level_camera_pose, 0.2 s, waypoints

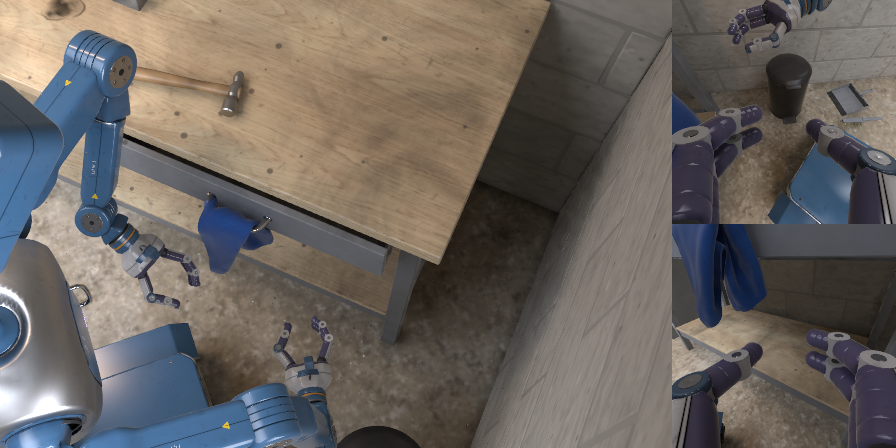R -48 1747 508, -14 20 97, 99 0 14, 40, tips 0 -29 146, 12 28 146, -12 28 146. L -291 1688 568, 66 58 -47, -58 0 -82, 40, tips 0 29 145, 12 -28 147, -12 -28 146. Camera 2424, 1 92 39, 100 -1 0
R488937377486520597599500514040t500500500i500500500m500500500 L427922392566558453442500418040t500500500i500500500m500500500

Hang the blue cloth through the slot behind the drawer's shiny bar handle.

Rt500499500 L422921388565557449438500421041
